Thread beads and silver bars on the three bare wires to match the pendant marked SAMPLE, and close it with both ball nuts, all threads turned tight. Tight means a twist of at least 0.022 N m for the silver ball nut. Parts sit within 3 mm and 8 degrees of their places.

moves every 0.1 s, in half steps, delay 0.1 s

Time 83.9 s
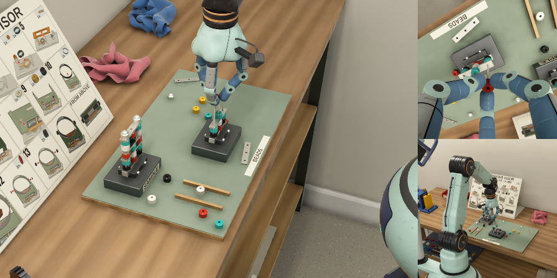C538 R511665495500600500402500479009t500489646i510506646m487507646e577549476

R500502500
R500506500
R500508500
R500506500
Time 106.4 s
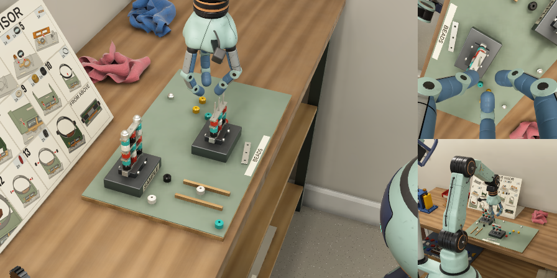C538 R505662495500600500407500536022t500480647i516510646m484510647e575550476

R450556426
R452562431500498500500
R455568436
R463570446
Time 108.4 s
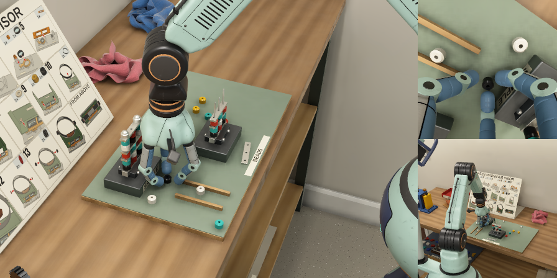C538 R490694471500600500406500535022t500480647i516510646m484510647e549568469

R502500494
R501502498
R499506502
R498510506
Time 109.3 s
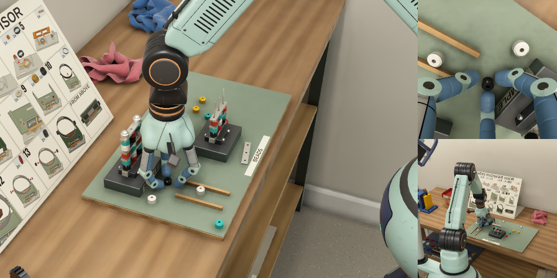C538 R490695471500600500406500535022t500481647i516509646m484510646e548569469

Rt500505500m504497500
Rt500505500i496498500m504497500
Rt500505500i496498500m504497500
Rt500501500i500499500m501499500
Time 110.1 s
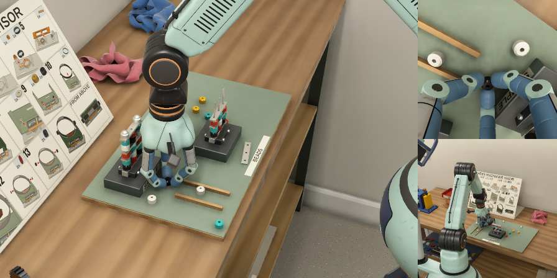C538 R490695471500600500406500535010t500487647i511507646m489506646e548569469

R501444502500498500500i490494495
R512424516500488500500
R526418534500474500500
R536418549500452500500
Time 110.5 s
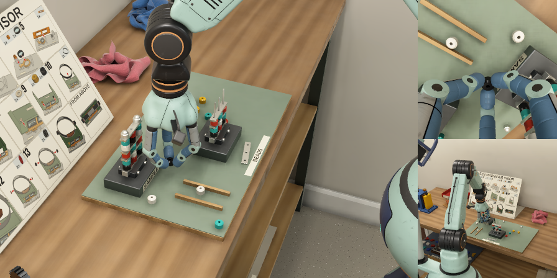C538 R492680474500600500403500525009t500488646i512507646m489506646e558560470

R544424560498432499500
R551432566499422498500
R554440568501422498500
R555452571501422498500
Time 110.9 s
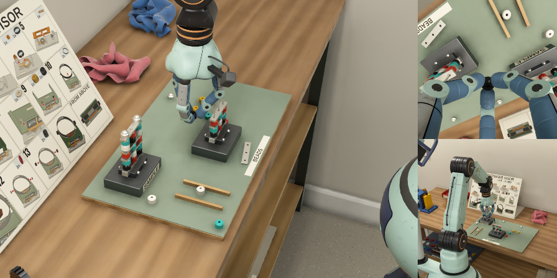C538 R503664488500600500404499471009t500488646i512507646m489506646e573551474

R553466570501428498500
R539496554501450498500
R522520533500474500500
R509522513500490500500
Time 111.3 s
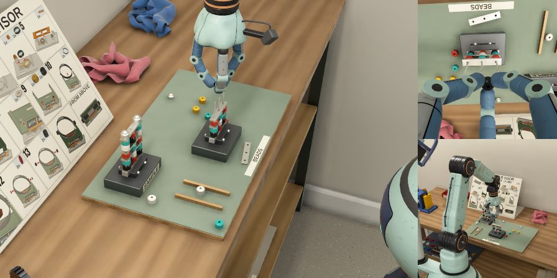C538 R512662500500600499423499437009t500488646i512507646m489506646e578549477

R503510503
hold
hold
hold
R499506502
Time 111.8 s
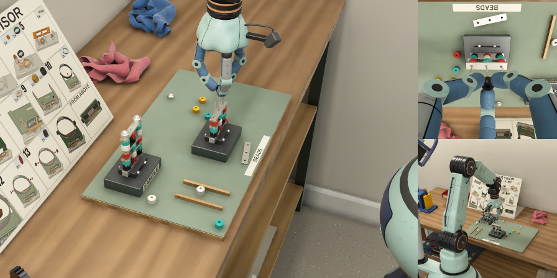C538 R512663501500600500423500436009t500488646i512507646m489506646e578549477

R499510502
hold
R500504500
R502508501
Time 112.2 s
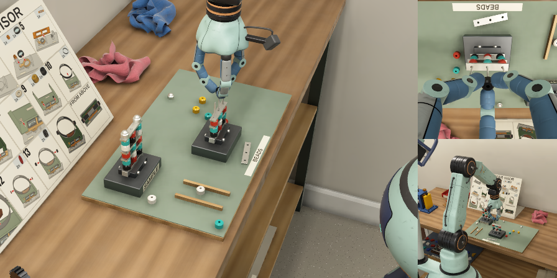C538 R512665501500600500423500436009t500488646i512507646m489506646e577549477

R502512501
R500512500
R498510499
hold
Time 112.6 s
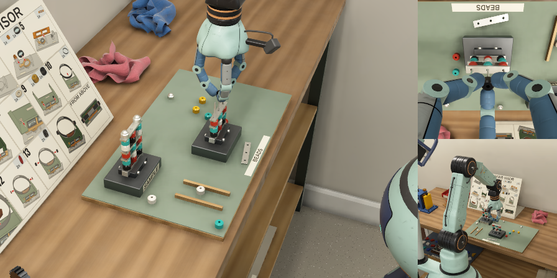C538 R513667501500600500423500436009t500488646i512507646m489506646e576550478

hold
hold
R500512500
R500526500
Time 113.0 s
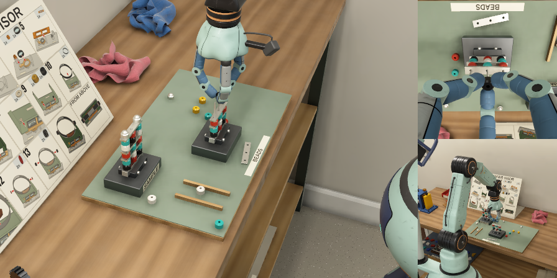C538 R512669501500600500423500436009t500488646i511507646m489506646e575550478

R500530500
R502528501
R502516501i490493494m510495495
hold
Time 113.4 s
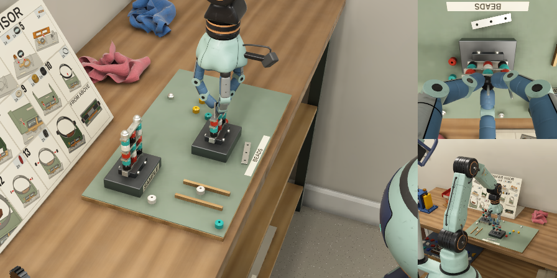C538 R512674501500600500423500436009t500488646i512507646m489507646e572552479

hold
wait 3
Rt500506497i492495495m508495496
Rt500502499i497498499m503498499
Rt500499500i501500500m499500500
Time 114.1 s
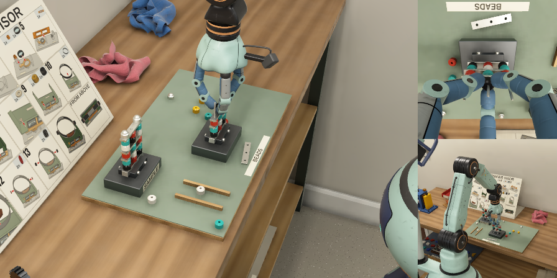C538 R513674501500600500423500436010t500488646i512507646m489507646e572552479

Rt500497500i503501500m498502500
Rt500495500i504502500m496502500
Rt500492500i507504500m494503500
Rt500494500i504503500
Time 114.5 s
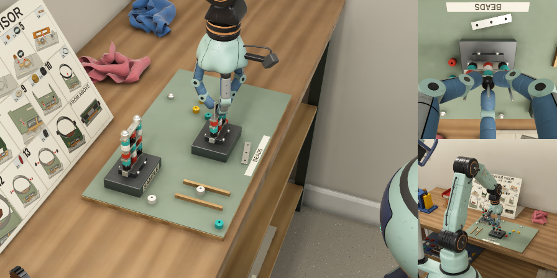C538 R513674501500600500423500436017t500483646i515508646m486509647e572552479

hold
hold
hold
R498498499
R498482499
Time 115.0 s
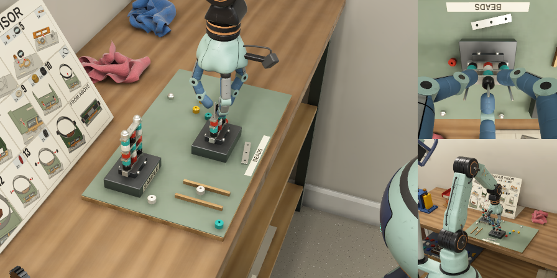C538 R513674501500600500423500436026t500479646i518511646m482511647e572552479

R500464500
R502448501
R499440498
R475456468501496498500
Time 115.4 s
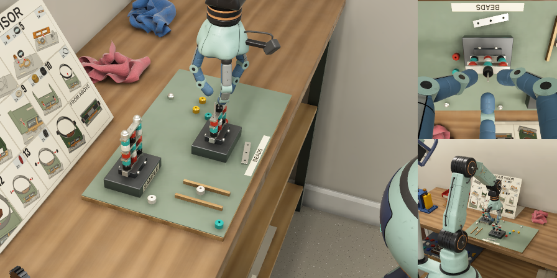C538 R512663501500600500423499436026t500479646i518511646m482511647e578549477

R454484434501490498500
R440508415500478500500
R439520413500466500500
R441528413500462500500
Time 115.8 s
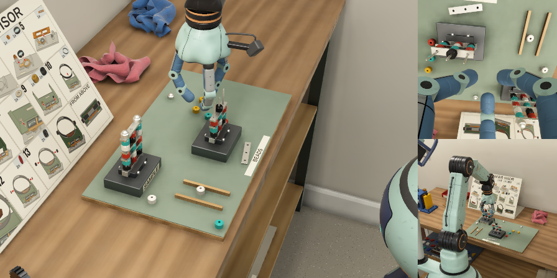C538 R502663486501600500432501427026t500479646i518511646m482511647e574550474

R442536416498460501500
R445546421498458501500
R448556424499460502500
R456570434499462502500
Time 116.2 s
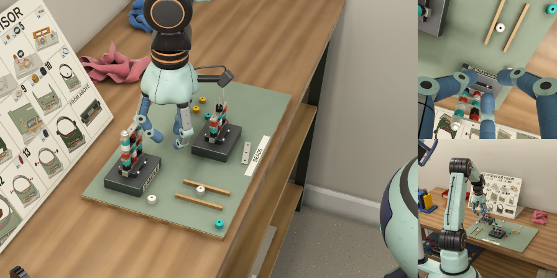C538 R488673466501600501461501408026t500479646i518511646m482511647e558560467

R466578449498466501500
R479570470498476501500
R491556487499488502500
R499530498
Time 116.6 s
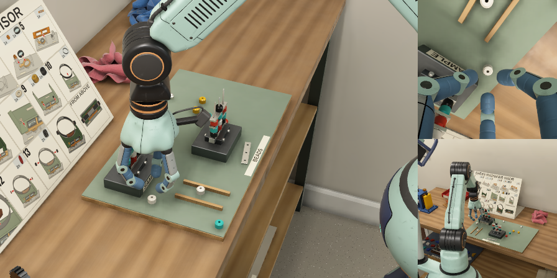C538 R483687458500600500478500403026t500479646i518511646m482511647e550567464

R500510500
hold
hold
R500514500
R502528501
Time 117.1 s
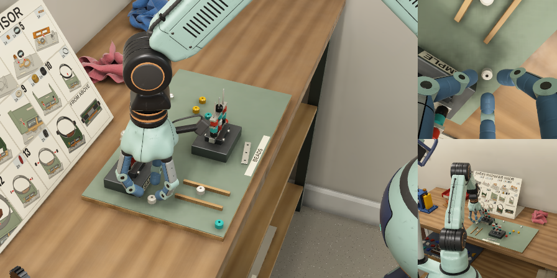C538 R483689458500600500478500402026t500479646i518511646m482511647e548569463

R502530501
R500522500
R499510502
hold
